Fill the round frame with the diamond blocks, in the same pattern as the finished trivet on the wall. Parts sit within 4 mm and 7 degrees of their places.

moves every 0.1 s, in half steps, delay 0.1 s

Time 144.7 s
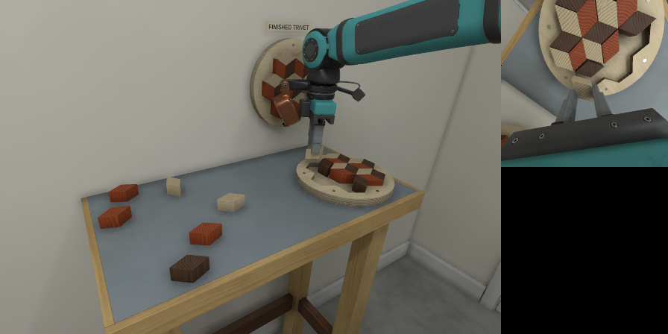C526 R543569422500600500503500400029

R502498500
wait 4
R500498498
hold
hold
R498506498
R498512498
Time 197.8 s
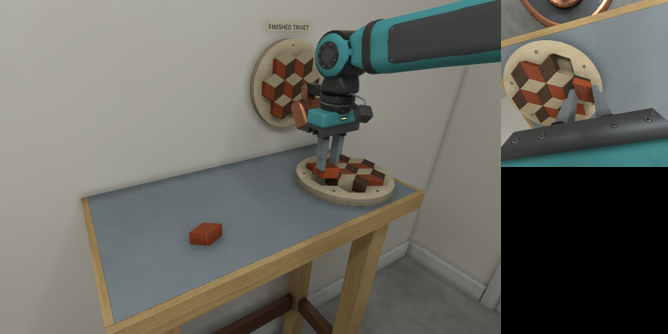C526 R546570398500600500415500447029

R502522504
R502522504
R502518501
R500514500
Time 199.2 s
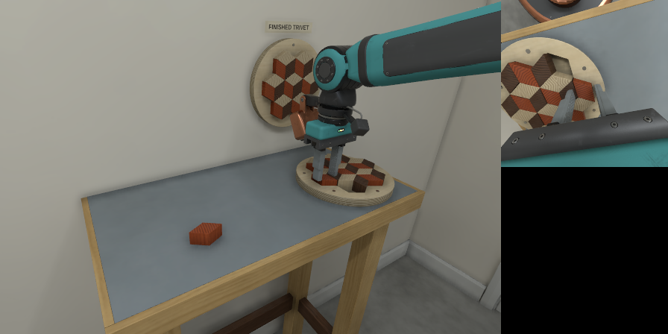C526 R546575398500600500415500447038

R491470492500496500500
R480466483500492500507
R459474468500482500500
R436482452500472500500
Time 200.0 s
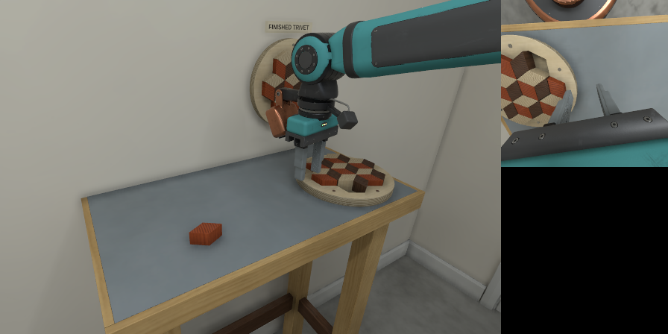C526 R532570388501600500428501431045

R379498408499448501500
R379498409498446501500
R378498407498446501500
R380500406499446503500
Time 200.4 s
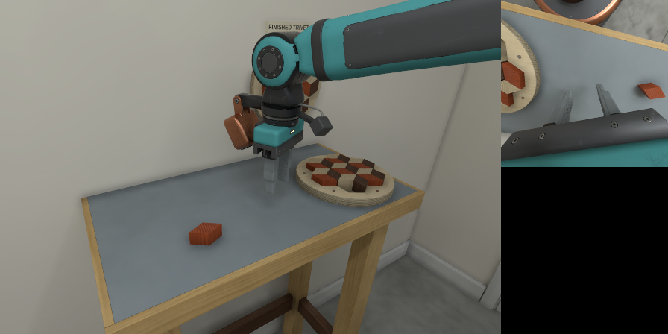C526 R512570374501600501452501412045

R382500410499448503500
R387500413499450503500
R397502422498454501500
R410506432498460501500
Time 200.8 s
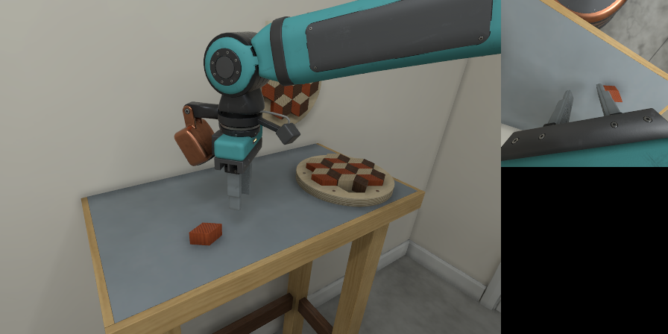C526 R497570362501600501473501404045

R429510445498468500500
R447510459498476502500
R468508472
R482504484498492502500
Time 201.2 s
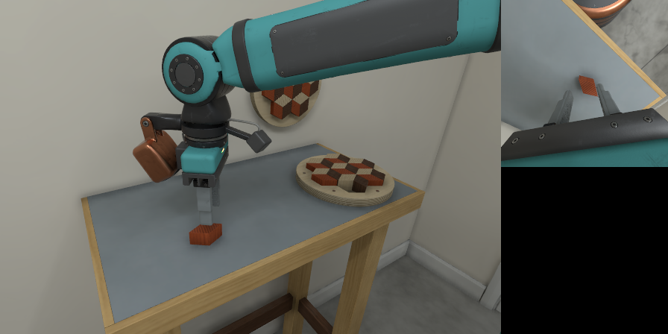C526 R485572354500600500491500400045

hold
R498500496
hold
hold
R502498498
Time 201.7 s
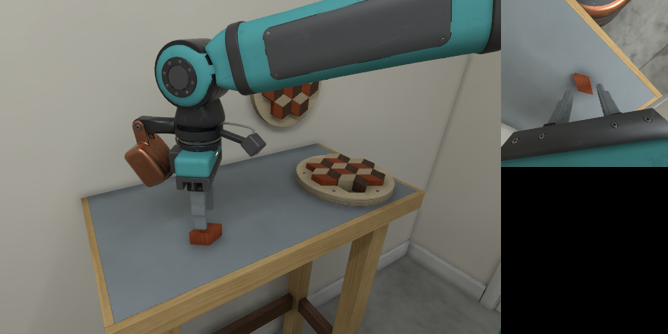C526 R484572353500600500492500400045

hold
R502504498
R504516500
R504526500
R504534502
R504532500
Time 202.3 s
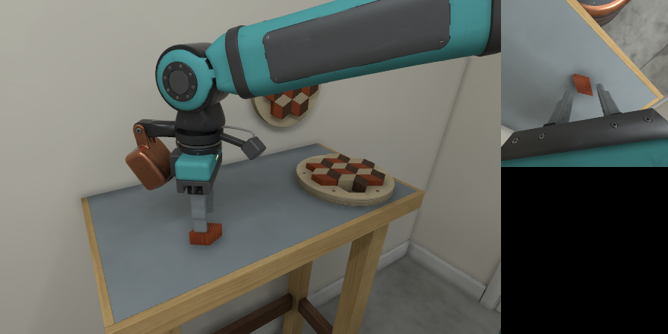C526 R484574353500600500492500400045

R504524500
R502516500
hold
R502502500
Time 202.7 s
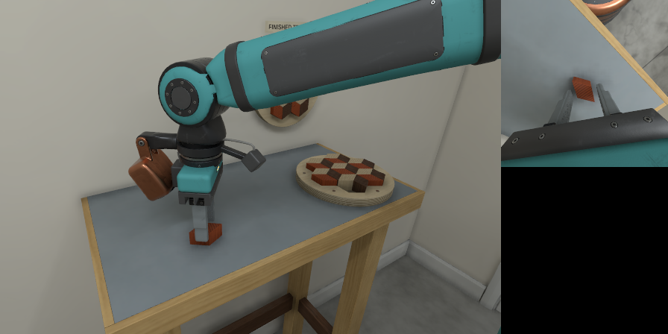C526 R484579353500600500492500400045

hold
R504496498500500500478
hold
hold
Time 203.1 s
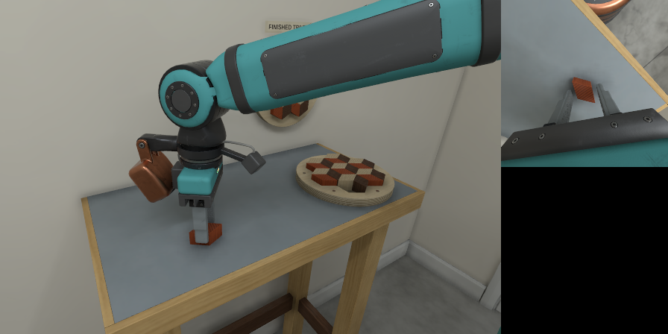C526 R484579353500600500492500400044

hold
hold
R502498500
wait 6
R504484500
R504470500
R506448500
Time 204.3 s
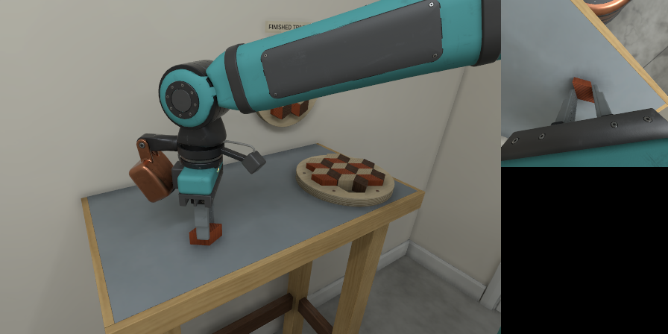C526 R484579353500600500492500400029

R510434503500502500500
R527434512500508500500
R548444522500516500500
R577464535500528500500
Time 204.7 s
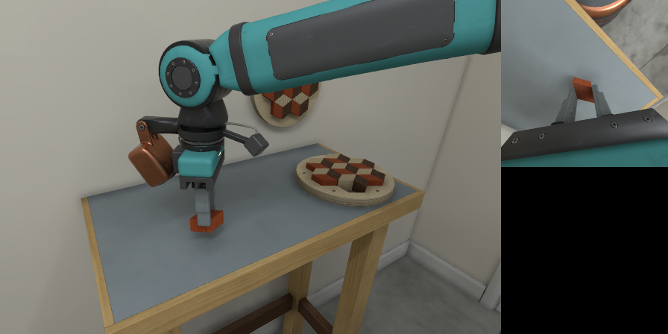C526 R486570354500600500491500400029

R600478548502536500500
R619490558502542500500
R630494562502546500500
R638496566502548500500
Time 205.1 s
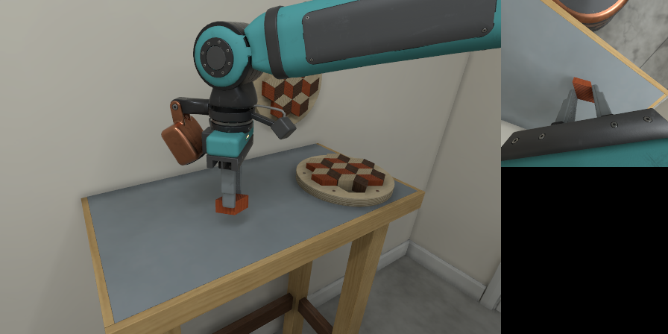C526 R497567360500600499476499403029

R640498567502550499500
R640498568501550497500
R639498568501550497500
R638500566501550497500
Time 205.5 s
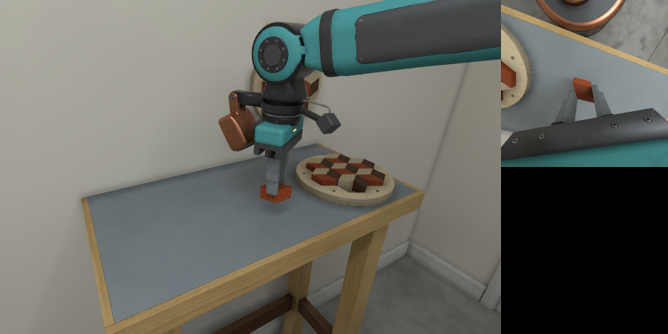C526 R520567371499600499450499413029

R640498566502550499500
R637498564502548499500
R632500563502546499500
R620502558503542497500
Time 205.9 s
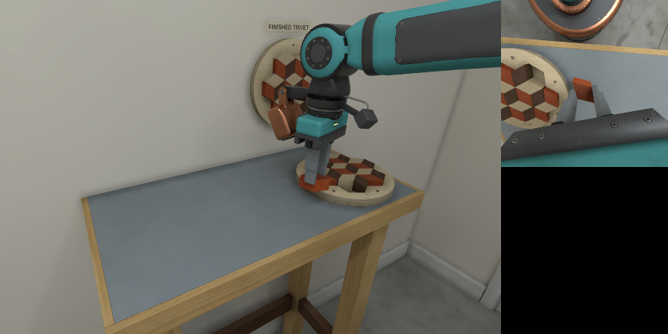C526 R538567380499600499432499427029

R605504552503538497500
R584504540503530497500
R562506530501522498500
R541504519501514498500
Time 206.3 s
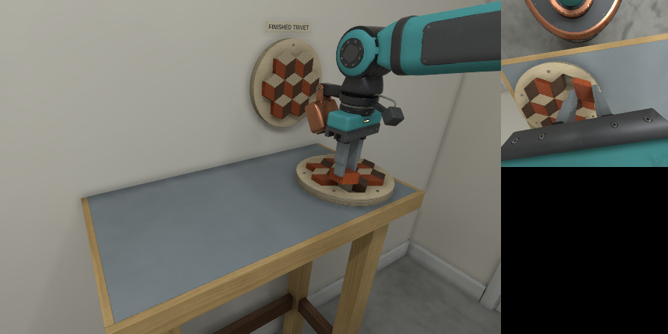C526 R554567388499600500418499442029

R524504511
hold
hold
hold
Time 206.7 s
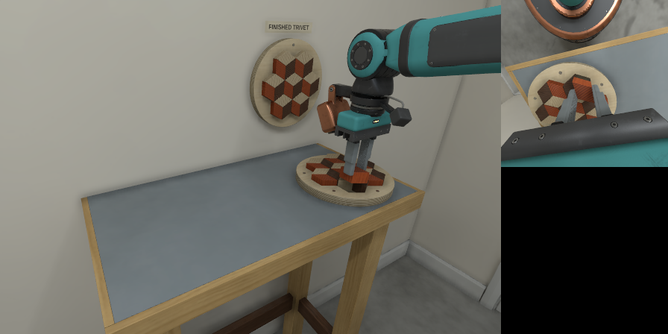C526 R559568391500600500415500447029

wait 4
R499498497
hold
hold
R499504497
R498510496
R498518496
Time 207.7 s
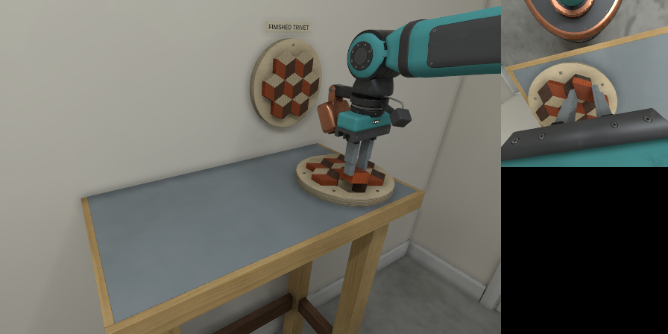C526 R559569391500600500415500447029

R498522499
R499522502
R501522503
R501520503
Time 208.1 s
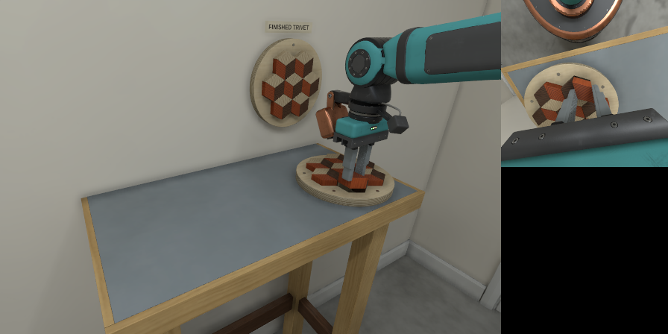C526 R559572391500600500415500447029

R502518501
hold
R501508498
hold
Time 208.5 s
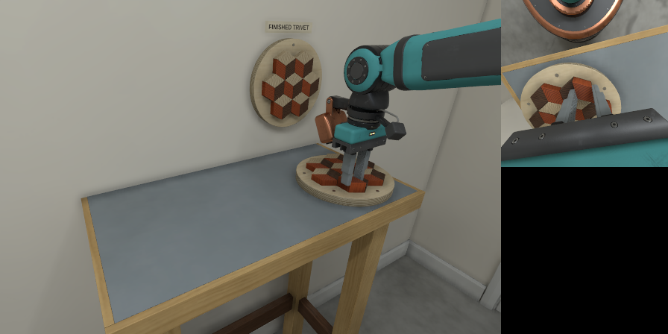C526 R559575392500600500415500447029

R501502498500500500510
R501500498500500500509
hold
hold
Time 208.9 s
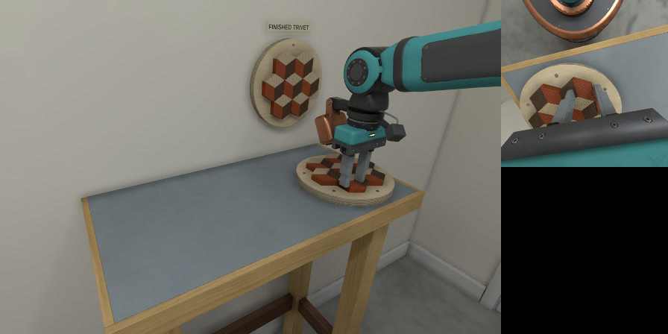C526 R559575392500600500415500447038

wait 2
R501486498
R501470498
R501444498
R500424500500500500540
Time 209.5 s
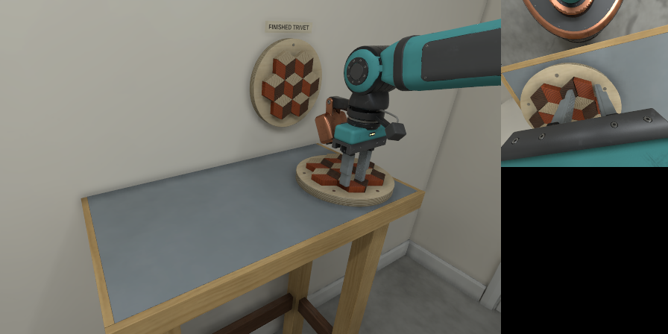C526 R559574392500600500415500447038

R503410507500500500540
R505404515500500500530
R509402524
R512402531
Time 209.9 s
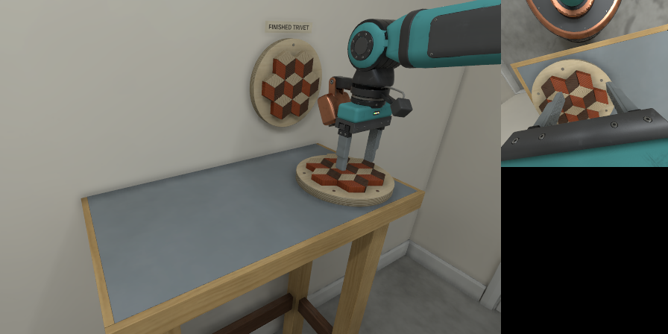C526 R559561393500600500415500448080

R512410531
R509420527
R507440519
R504460512
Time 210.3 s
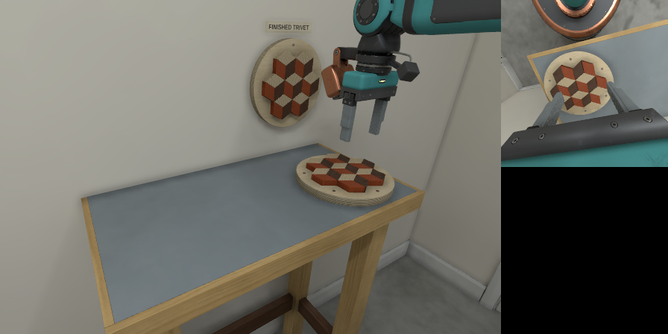C526 R561548398500600500415500448080

hold
R502490501
hold
hold
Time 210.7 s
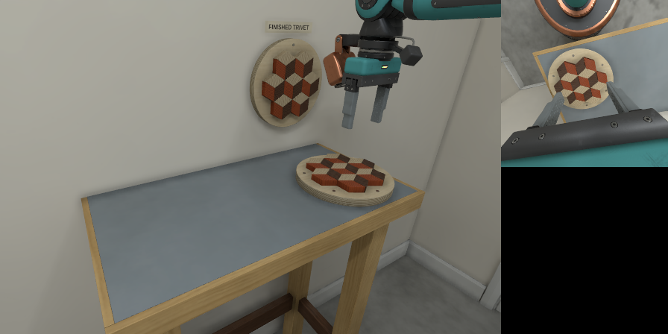C526 R561544399500600500415500447080

hold
hold
hold
hold
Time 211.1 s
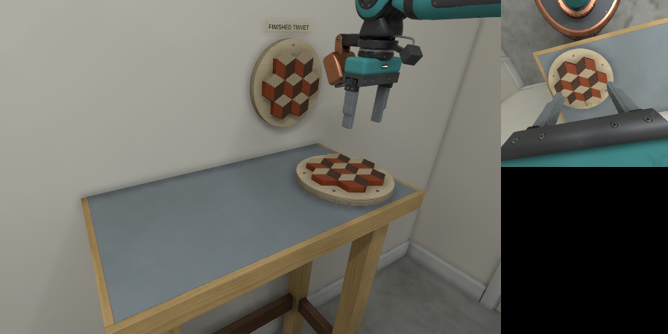C526 R561544399500600500415500447080

hold
hold
hold
hold
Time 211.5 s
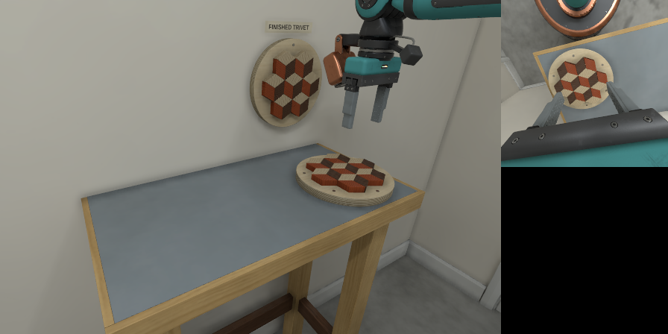C526 R561544399500600500415500447080

done
